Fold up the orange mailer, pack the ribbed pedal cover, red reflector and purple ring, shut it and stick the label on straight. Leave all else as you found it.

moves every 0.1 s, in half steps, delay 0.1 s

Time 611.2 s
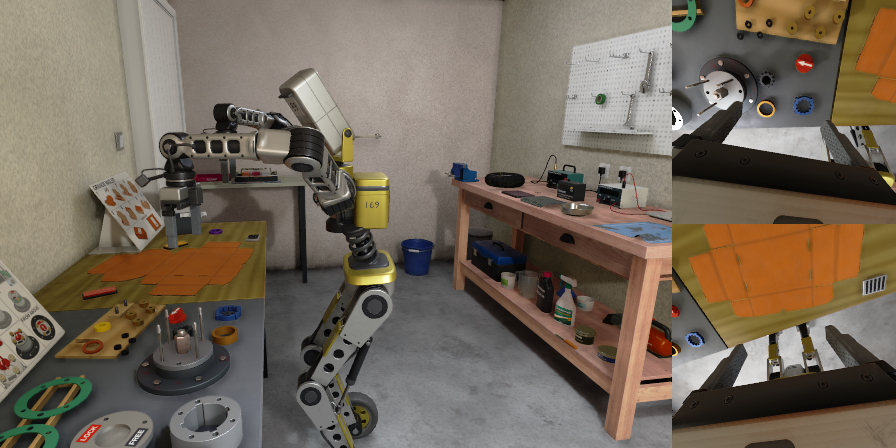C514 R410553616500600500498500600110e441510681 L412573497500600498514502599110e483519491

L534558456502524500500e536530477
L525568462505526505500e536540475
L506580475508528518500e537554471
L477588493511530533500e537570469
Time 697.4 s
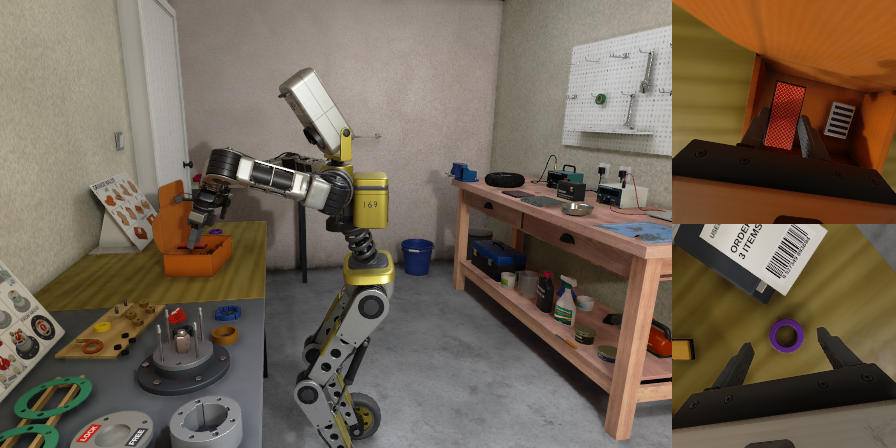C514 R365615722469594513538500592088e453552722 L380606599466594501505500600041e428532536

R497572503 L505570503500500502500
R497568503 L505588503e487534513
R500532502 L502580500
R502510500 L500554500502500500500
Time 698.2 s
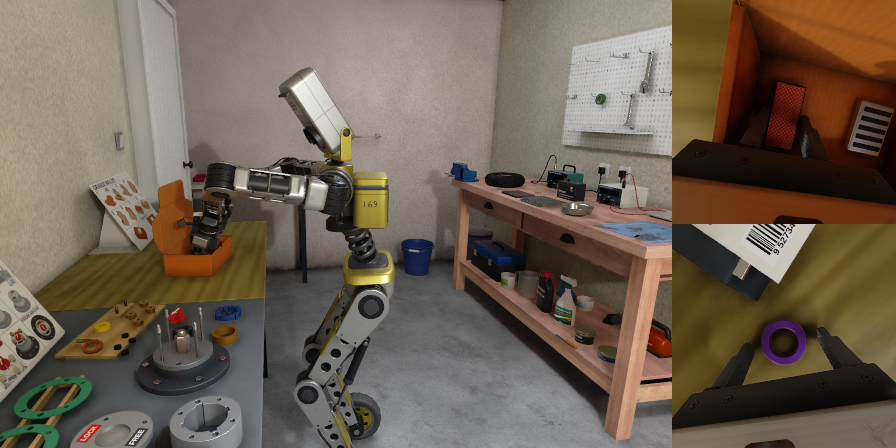C514 R364627722468594514539500592088e451557721 L381626600466594502505500600041e424542539

R500500500500500500460
R500500500500500500460
R500500500500500500466
hold
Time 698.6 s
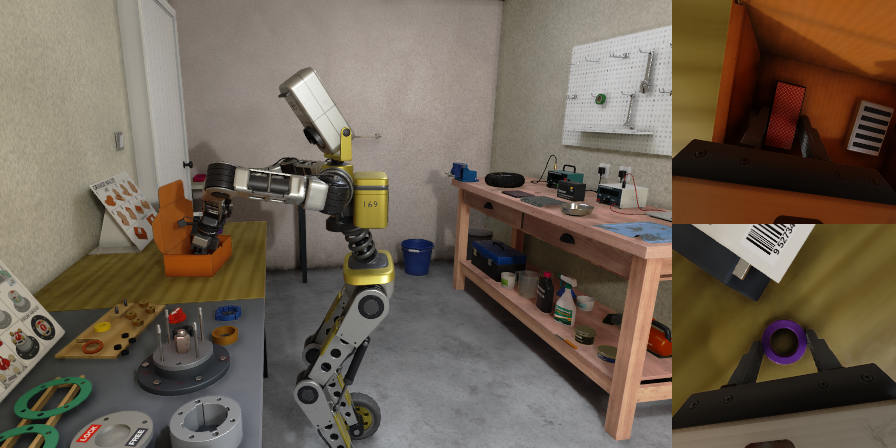C514 R364626722468594514539500592060e451557721 L381626600466594502505500600041e424542539

L500500500500500500510
L500500500500500500509
hold
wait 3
R500446500 L504452499
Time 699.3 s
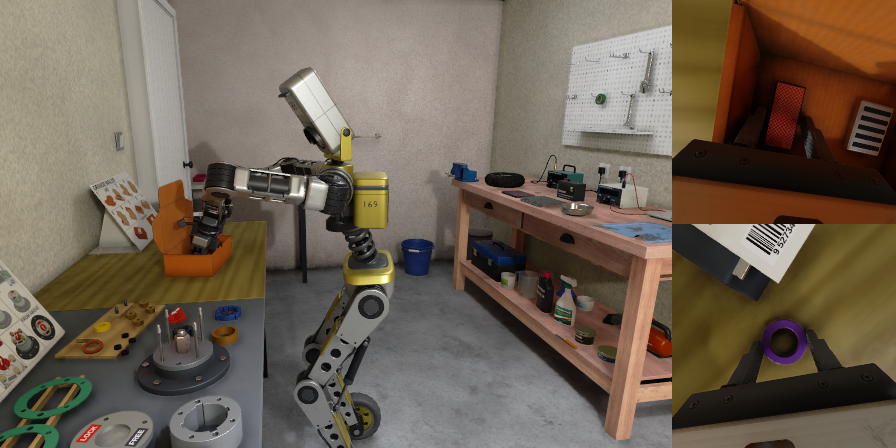C514 R364626722468594514539500592060e451557721 L381626600466594502505500600050e424542539

R501394496 L509402498
R504370480498502502500 L511378494502500500500
R509388457498508500500 L514386485505496497500
R515426423500516498500 L512408455515490489500
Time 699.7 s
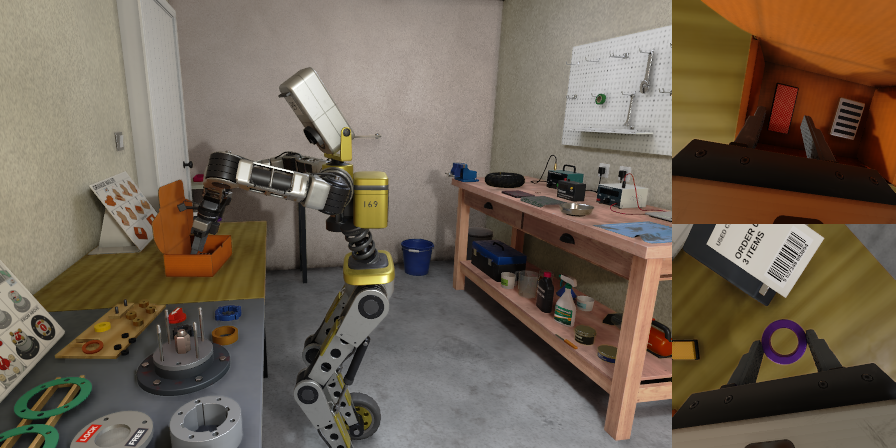C514 R365609721468594513539501592060e454550722 L383609599465594502505499600050e427533535

R522462392500522498500 L515432423526486483500e547488400
R527486377500526500500 L514454401533480479500e558506384
R527494375500526500500 L514464397536478477500
R527498375500526500500 L515470395538478476500
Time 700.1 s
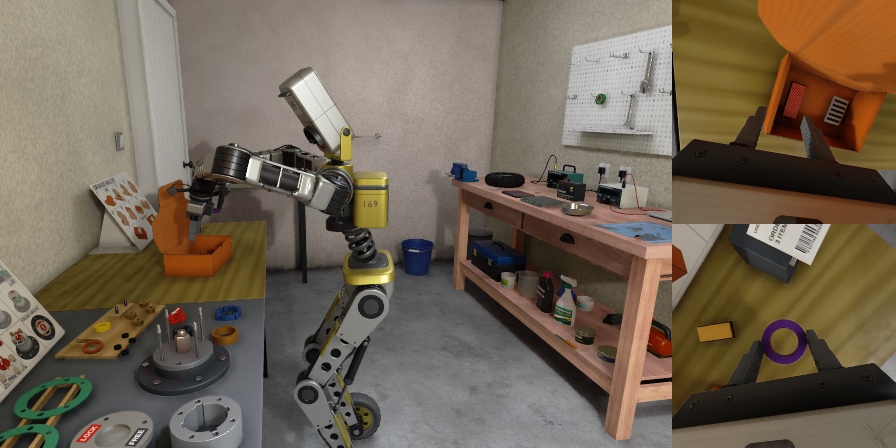C514 R369598700471594518553500585060e451543720 L385593585475595515493482598050e437530516

R525496375500528500500e458478448 L512474400536480477500
R527496375498528500500e456476439 L508484436521488486500
R527496375498526500500 L503496478
R527498377498526500500 L500500500
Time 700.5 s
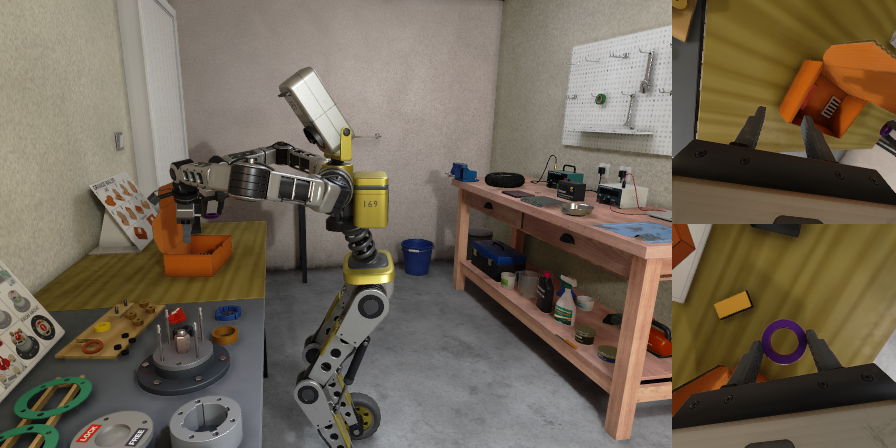C514 R375598673475594524568500573060e443539709 L388588566485592536477462589050e450537498

R527498377500528500500
R527498375500528500500
R527496375500526500500
R527498375498526500500
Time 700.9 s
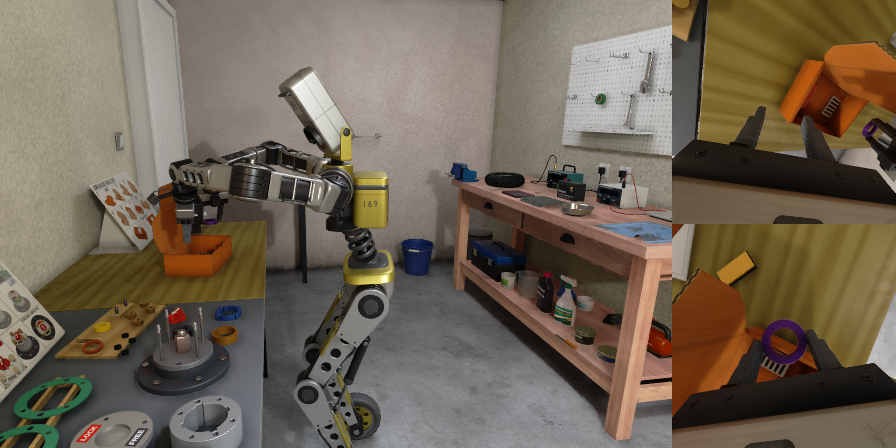C514 R381597647480594528582500558060e433538690 L388588566485592535477462590050e450537498

R525502376498526500500
R511526396500522500500
R495548421500516502500
R491544457500508502500
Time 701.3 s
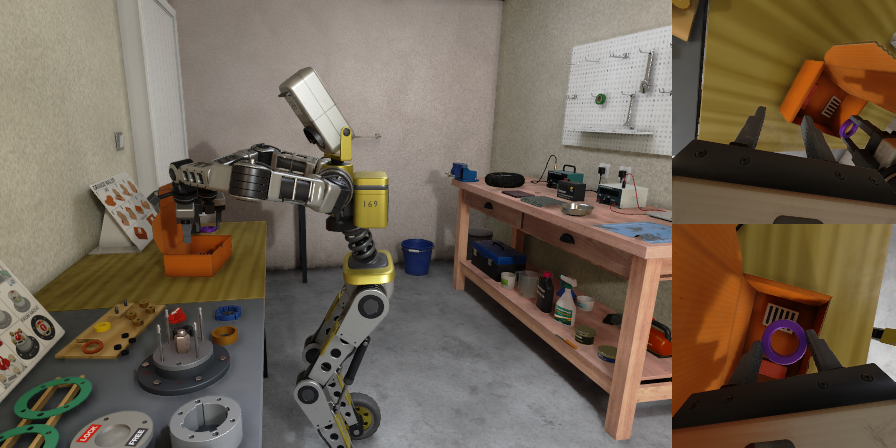C514 R386599622486594531591499542060e428540668 L388588566485592535477462590050e450537498

R495524487
hold
hold
hold
